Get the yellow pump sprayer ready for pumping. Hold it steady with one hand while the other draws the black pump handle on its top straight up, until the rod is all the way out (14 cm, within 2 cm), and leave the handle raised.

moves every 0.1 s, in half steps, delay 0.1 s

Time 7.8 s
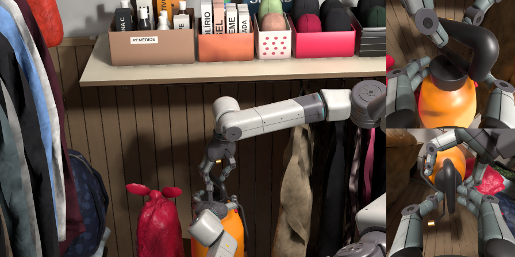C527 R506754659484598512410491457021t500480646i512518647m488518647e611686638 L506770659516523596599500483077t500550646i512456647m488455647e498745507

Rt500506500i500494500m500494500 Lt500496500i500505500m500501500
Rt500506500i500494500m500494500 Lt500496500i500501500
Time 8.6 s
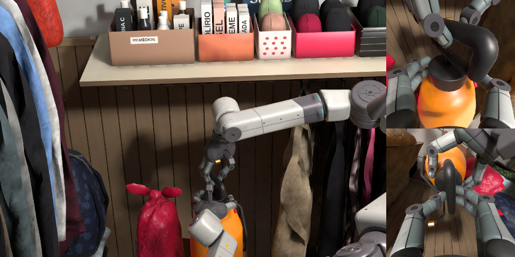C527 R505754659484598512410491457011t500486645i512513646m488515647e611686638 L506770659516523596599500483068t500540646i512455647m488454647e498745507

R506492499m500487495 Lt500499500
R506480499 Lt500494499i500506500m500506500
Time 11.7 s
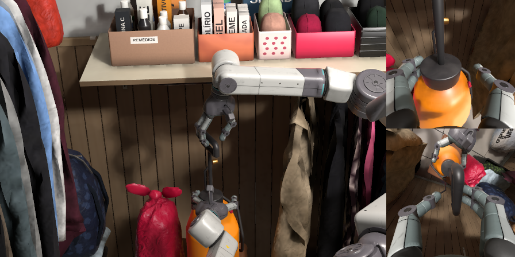C527 R506718659485598512410491458044t500470646i512532647m488532646e609675630 L506770658516523596599500483101t500555646i512438647m488437647e497746506

R514434485t500482500i500514500m500515500e488482468 L488478424t500515500i500494500m500495500
R517426477t500482500i500512502m500512501 L485476414t500508499i500501501m500503501
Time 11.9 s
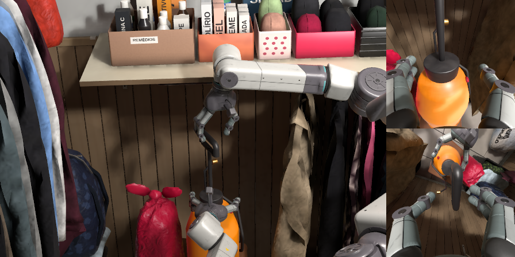C527 R507711658484598512410491458075t500456646i512548645m488548646e609671627 L505768650516523596599501484126t500570646i512424645m488422645e496744496

R518420471t500482500i500513502m500514501 L486476411
R516432472t500482500i500515501m500515501 L490480423m500502501
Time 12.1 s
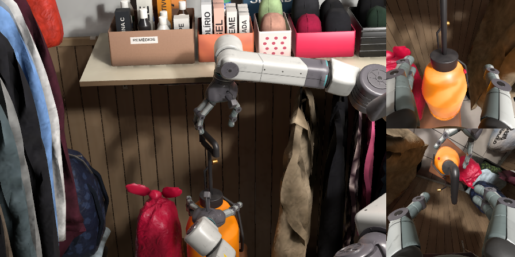C527 R508705656484598512410491457089t500448646i512554646m488553646e610669626 L503766643516523596599501484126t500575646i512424646m488424646e495742491

R513450474t500482499i500516500m500515500 L493484444t500501500
R509472483t500489500m500511500 L497490471
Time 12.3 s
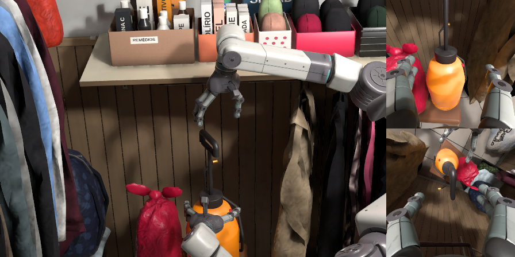C527 R509696652484598512410491457116t500433646i512566647m488566647e609666622 L501764633516523596599501484126t500575645i512425646m488426646e495738480

Rt500495500 L501494490
Rt500499500
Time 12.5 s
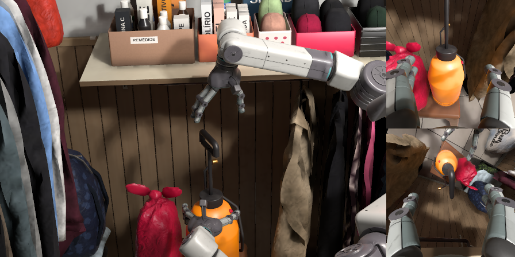C527 R510694651484598512410491457126t500426646i512573647m488573647e609665622 L501763630516523596599501484126t500575645i512425646m488426647e495737479

hold
hold
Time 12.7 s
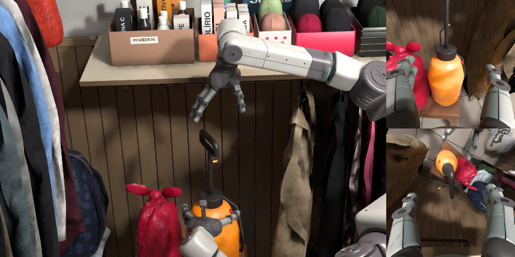C527 R509694651484598512410491457126t500425646i512574647m488575647e609666622 L501763630516523596599500484126t500575645i512425646m488426647e495737479

hold
hold
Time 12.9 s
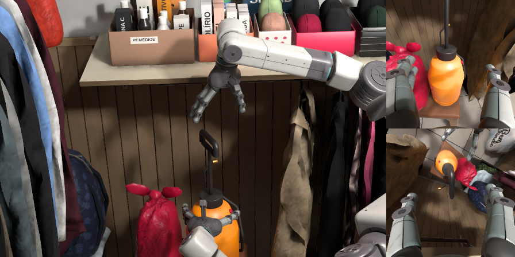C527 R509694651484598512410491457126t500425646i512574647m488575647e609665622 L501763630516523596599500484126t500575645i512425646m488426647e495737479

R506500499 L503498501
hold
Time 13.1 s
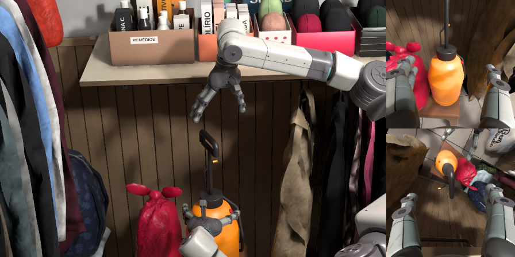C527 R509694651484598512410491457126t500425646i512574647m488575647e609665622 L501763630516523596599500484126t500575645i512425646m488426647e495737479

hold
hold
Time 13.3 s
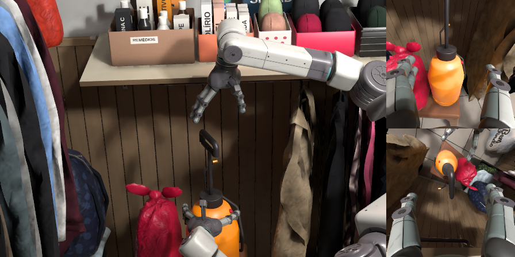C527 R509694651484598512410491457126t500425646i512574647m488575647e609665622 L501763630516523596599500483126t500575645i512425646m488426647e495737479

hold
hold
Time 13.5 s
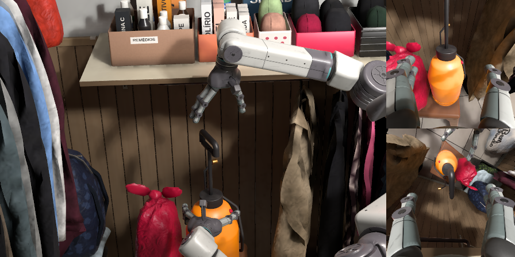C527 R509694651484598512410491457126t500425646i512574647m488575647e609665622 L501763630516523596599500483126t500575645i512425646m488426647e495737479

hold
hold
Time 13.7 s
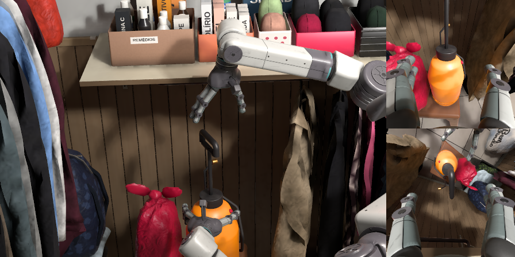C527 R509694651484598512410491457126t500425646i512574647m488575647e609665622 L501763630516523596599500483126t500575645i512425646m488426647e495737479

hold
hold
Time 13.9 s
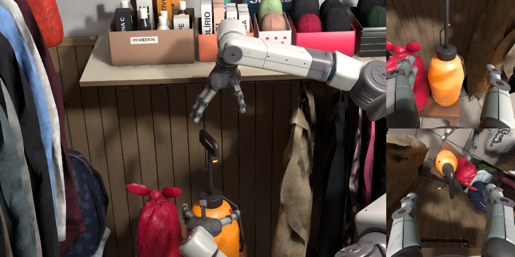C527 R509694651484598512410491457126t500425646i512574647m488575647e609665622 L501763630516523596599500483126t500575645i512425646m488426647e495737479

done
